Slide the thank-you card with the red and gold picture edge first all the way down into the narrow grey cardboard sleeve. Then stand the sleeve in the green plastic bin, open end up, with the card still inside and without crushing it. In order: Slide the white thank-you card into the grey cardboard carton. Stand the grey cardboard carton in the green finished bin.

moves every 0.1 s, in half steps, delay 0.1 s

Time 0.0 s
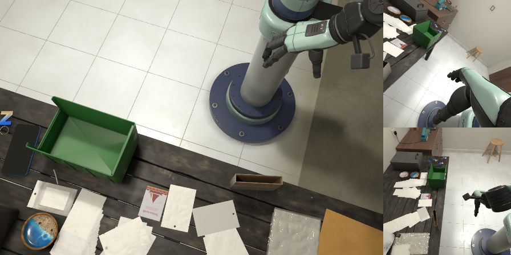C569 R563663351504600493405506530096t515488623i521606624m504606625r487607622l472604602e592575439

hold
Rt507504501i500503499m500501500
Rt537527501i501509496m500509499r500504499
Rt557557487i503525486m500522495r499513495l497504497
Rt548581466i505530479m500538483r497528485l494509493
Rt508585454i504527478m500534480r496530480l490516486
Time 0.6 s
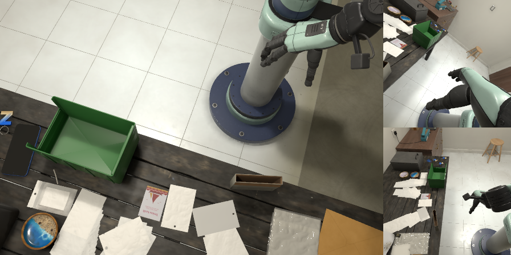C569 R563663351504600493405506530080t566528618i523622616m504624622r487616618l470606602e592575439

Rt485559465i503515485m501520484r496520485l491516485
Ri501505495m501508492r498509492l495507493
Rt488509496i499499501m500501499l498502497
Rt495494506i493476518m499479515r500489509l499498501
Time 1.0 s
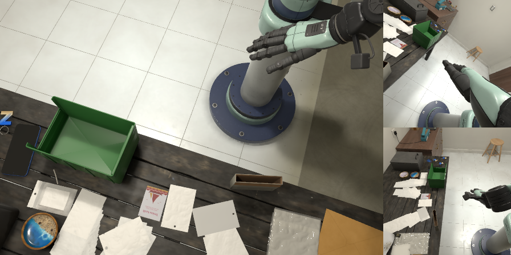C569 R563663351504600493405506530030t561600576i526639602m505652603r483643600l462619590e592575439

Rt492479512i491443526m499425519r503445521l502477512
Rt484464511i493423518m501400483r506408496l510438506
Rt472457500i498441504m503424454r506419460l515426475
Rt473464495i500472497m502470456r504458447l511452456
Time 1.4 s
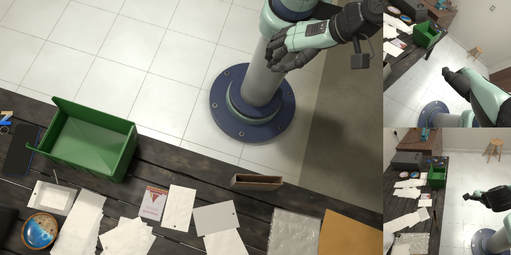C569 R563663351504600493405506530000t545575589i516568629m505557607r488562610l469569603e592575439

Rt483479494l507485468
Rt491491496i500498499m500499494l503499487
Rt496498497l501500495
R488504493498496499500
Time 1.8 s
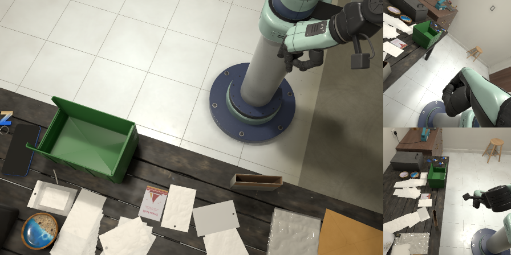C569 R563663351504600493405506530000t523545583i517549625m506544575r490540566l478538562e592575439

R471510483493490496500t499500498
R442520465485482491500
R417530451481472488500
R395536438477464489500t499501498i500502501
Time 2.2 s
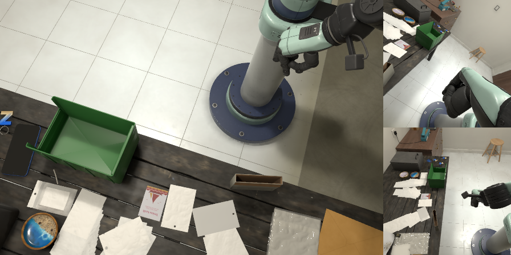C569 R558664348507599488403510523000t522543582i518546624m506543574r490540566l478538560e592575438

R386540432474460494500i500502501
R383542429471458499500
R383542431470456505500
R386540432472456511500
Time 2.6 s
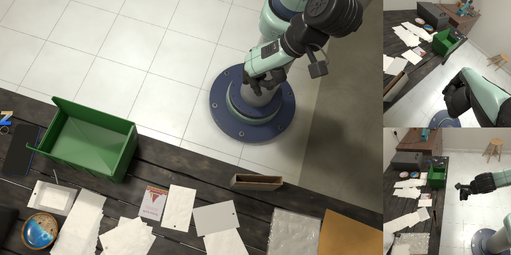C569 R541671336515596478401516500000t521544580i518548625m506543574r490540566l478538560e588576431

R388540434473456517500
R392538435474458521500
R394538434475460525500
R399536437476462527500
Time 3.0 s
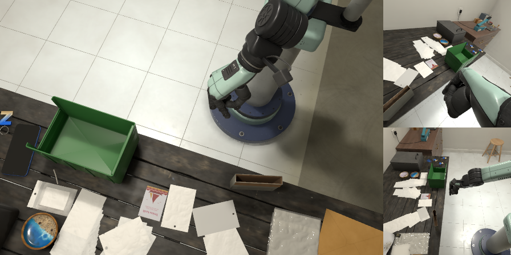C569 R523677325514594468404506474000t521544580i518548625m506543574r490540566l478538560e581579422

R404536438477462531500
R407538441478464535500
R410540440478466536500
R417542441481468538500
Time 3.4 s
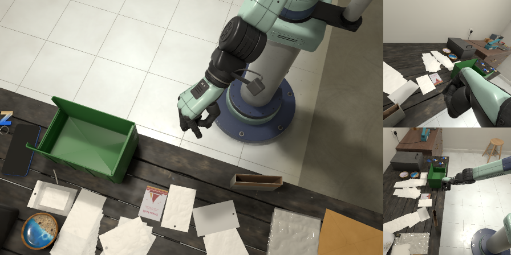C569 R507683315506591459412486455000t521544580i518548625m506543574r490540566l478538560e571585411

R425546441481468540500
R433552441483470539500
R440558441484470541500
R448564441484472541500
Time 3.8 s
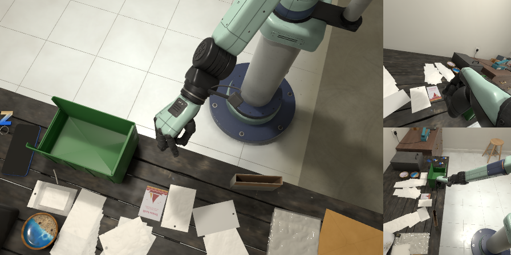C569 R494690305495587450426464444000t521544580i518548625m506543574r490540566l478538560e567596394

R458570441484472543500
R467576444484474543500
R474580445482474544500
R479580450482476544500
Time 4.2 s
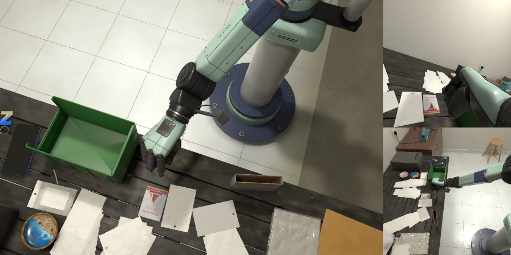C569 R486701295484580442447443437000t521544580i518548625m506543574r490540566l478538560e563612379

R482578453482478544500
R486568460485482537500
R490554468487486530500
R493534479490492519500
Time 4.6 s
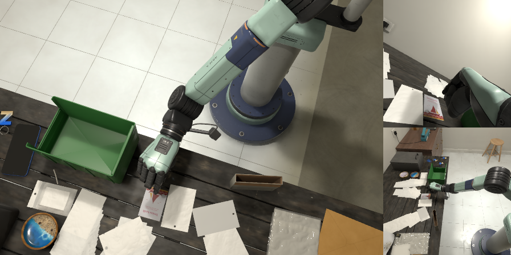C569 R483713287475569433469428438000t521544580i518548625m506543574r490540566l478538560e558628370

R497518488
hold
hold
hold
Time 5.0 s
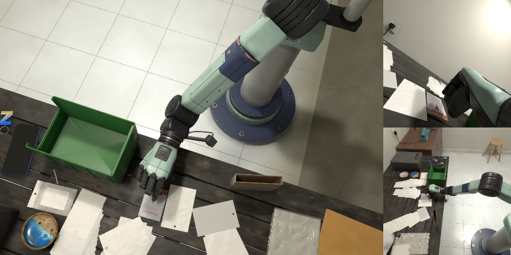C569 R482716285472566430475424439000t521544580i518548625m506543574r490540566l478538560e557632368

R497512495506500499500
R491526490510500498500e500516492
R489540488513500495500e496524491
R489546488513500495500e494528491
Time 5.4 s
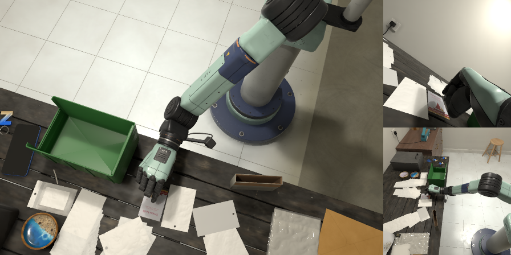C569 R481719284473569432474427436000t521544580i518548625m506543574r490540566l478538560e557634368

R492540492e492526494
R495530497506500499500
R502520516
R505510536
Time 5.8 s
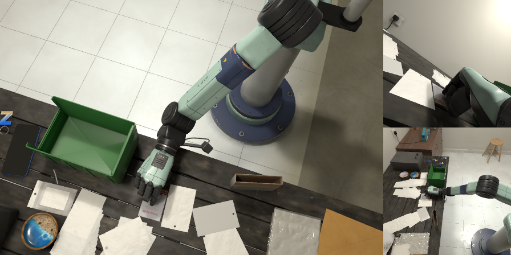C569 R481725284474572435473430433000t521544580i517549625m506543574r490540566l478538560e555638367

R510504562
R514504581i500497499e503472512
R522504595e505468513
R528504600i500496499e507466513
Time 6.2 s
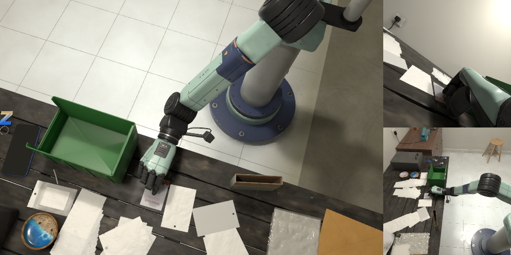C569 R483725295474572435473430433000t521544580i517550625m506543574r490540566l478538560e556633368

R533504603i500496499e505466513
R534502603i501495498e503470514
R534504601e502474514
R532504593i501495498e497478513
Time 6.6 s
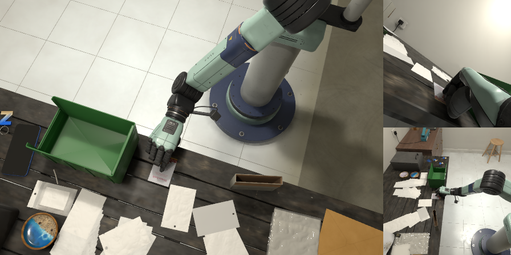C569 R488725311474572435473430433000t521544580i517549625m506543574r490540566l478538560e557628371

R526504578i501495498e497484511
R519502559i501493498
R511496536
R507492521i501495498
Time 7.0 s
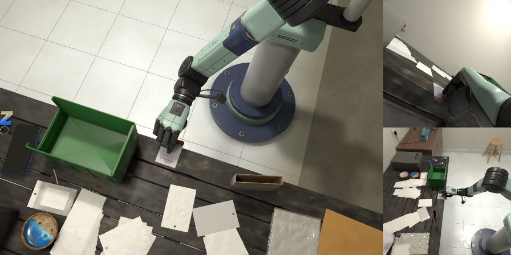C569 R492725322474572435473430433000t521544580i517548624m506543574r490540566l478538560e557625372

R507488521494496501500
R508488531486492503500
R513492550477488508500i499501501
R518498562473484509500e451542502
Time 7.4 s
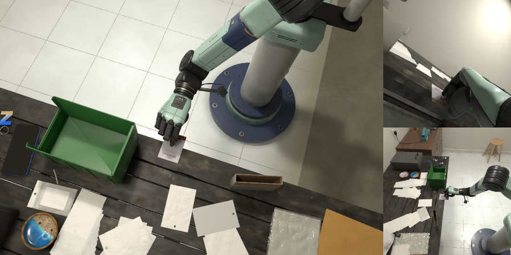C569 R493723326475568431477426437000t521544580i518544623m506543574r490540566l478538560e554625373

R518504562473484509500i500502501
R515504550477486506500i499503501
R508502533
hold
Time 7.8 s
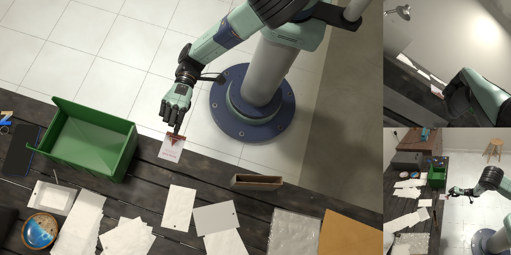C569 R496723335478557421484418445000t521544580i517547624m506543574r490540566l478538560e547632374

Ri500501500
R500500500498498500500
hold
Ri500498500
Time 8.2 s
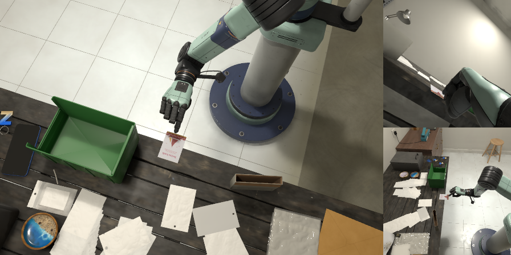C569 R496723335478556420485417446000t521544580i517548624m506543574r490540566l478538560e546633374

R500500500
Rt500500502i500501500
Rt499499516i498516504
Rt497483537i497538504
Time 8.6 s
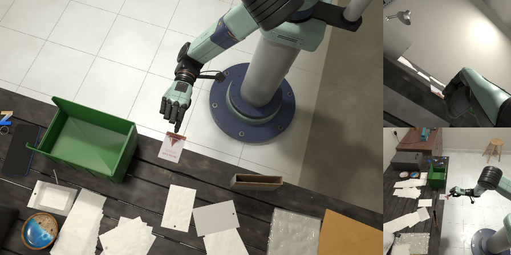C569 R496723335479556420485417446000t521544585i517552625m506543574r490540566l478538560e546633374

Rt495455540i498550500
Rt495449525i500539496l501501500
Rt497462506i500525495
Rt499483498
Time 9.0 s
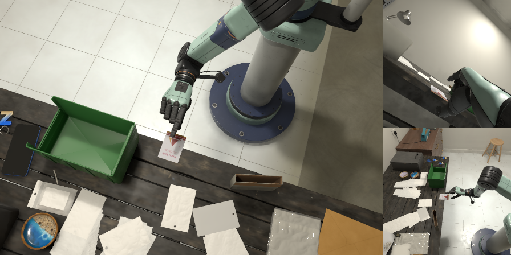C569 R496723335478556420485417446063t515494625i515602625m506543574r490540566l478539560e546633374

Rt500493498
hold
R500502500t500510501i500494502
R499504496498502500500t500517502i500489502
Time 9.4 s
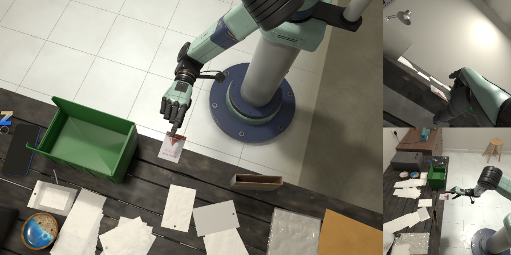C569 R496723335478556420485417446068t515491623i515604624m506543574r490540566l479539560e546633374

R500510492494504501500t499516501i500488501
R499514488490504502500t500512500i500489500
R499516488488506503500t500511500i500490500
R498516486487506505500t500514500i500489500
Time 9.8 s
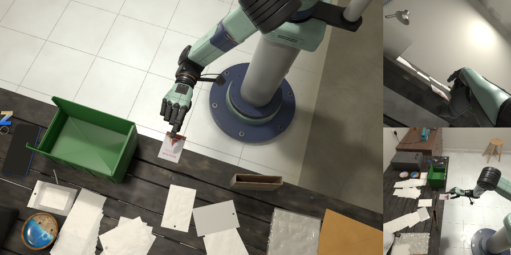C569 R496724334476552418485415450041t515510625i515588626m506543574r490540566l479539560e544636374

R500516484489506505500t500512500i500490500
R498512484t500510500i500489500
R498506484494502501500t500508500i500488500
R499504488t500508500i500487500
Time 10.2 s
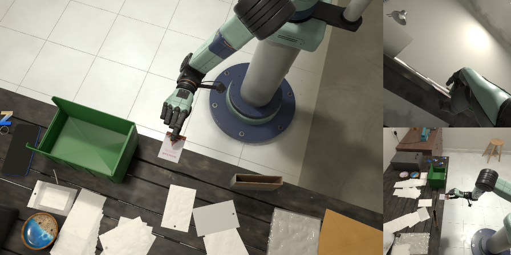C569 R495726331473547416486412455020t515523625i515574626m506543574r490540566l479539560e543639373

R499502488t500503499i500494499
Rt500503500i500495500
R499498494t500503499i500495499
R500492498t500502500i500498500
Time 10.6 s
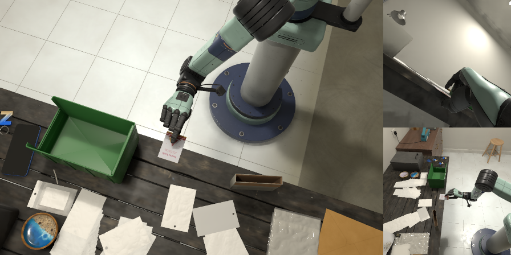C569 R495726330473547416486412456010t515528624i515565626m506543574r490540566l479539560e543640373

R500484498
R500472500e515476500
R500464500
R500464500
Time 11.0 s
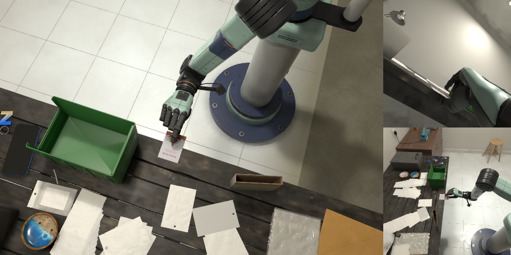C569 R495723329473547416486412456009t515529624i515565625m506543574r490540566l479539560e545637373

R500470500
R500482500
hold
hold
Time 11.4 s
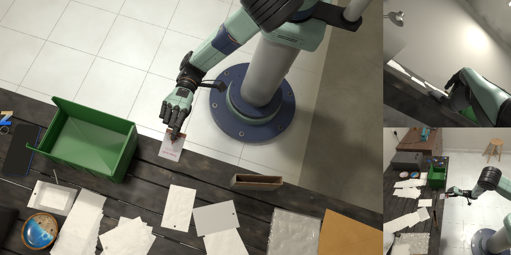C569 R495719329473547416486412456009t515529624i515565625m506543574r490540566l479539560e546633374

hold
Rt500504500i500495500
hold
Rt500504500i501495500
Rt500504500i501495500
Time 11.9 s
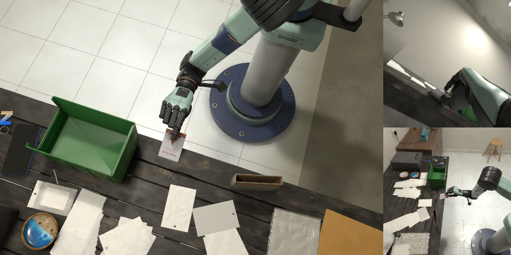C569 R495719329473547416486412456003t515533624i516560626m506543574r490540566l479539560e546633374

Rt500504500i501495500
Rt500504500i500495500
Rt500504500i500495500
Rt500504500i501495499
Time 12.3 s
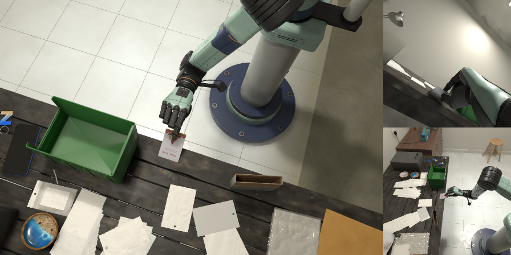C569 R495719329473547416486412456000t515538624i516554626m506543574r490540566l479539560e546633374

R500496500t500504500i501494499
R500480500t500505500i501494499
R500456498502500500500t500506500
R501424487508498498500t500507499e540426519
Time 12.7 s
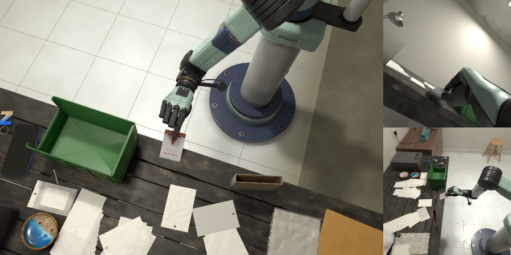C569 R495716329473547416486412455000t515539626i517552626m506543574r490540566l479539560e547631375

R504398476514496498500t500507497e563398529
R506378466520494497500t501508497i501493498m500500498r500500498l500500498e583378541
R510370458526494496500m500500497r500500497e590372555
R518370450532494494500m500500497r500500497l501500497e599374565
